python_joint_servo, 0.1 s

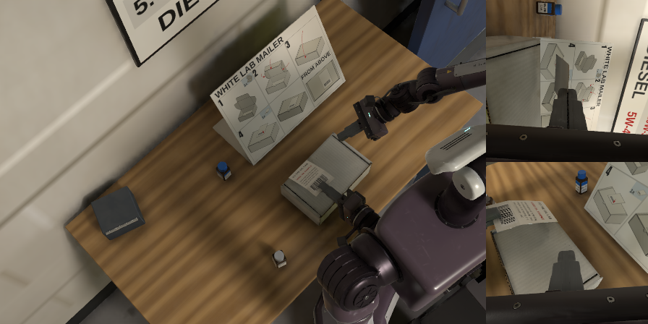R joints 73 62 -111 110 -12 11 -123, 450 -84 959, 23 77 -59, 96 -29 0, 0. L joints -24 8 -61 102 71 9 -89, 359 50 949, 97 18 -16, 16 3 99, 0. Torso joints 835. Base. Camera -64 447 2488, 37 -15 -92, -55 -83 -9
right.servo_j([1.278, 1.084, -1.943, 1.916, -0.210, 0.184, -2.149])
right.gripper.move(0.000)
left.servo_j([-0.423, 0.141, -1.057, 1.785, 1.239, 0.163, -1.560])
left.gripper.move(0.000)
torso.move(0.835)
base.move(0.000, 0.000, 0.000)

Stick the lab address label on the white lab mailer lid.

left.servo_j([-0.415, -0.051, -1.088, 1.593, 1.287, 0.251, -1.559])
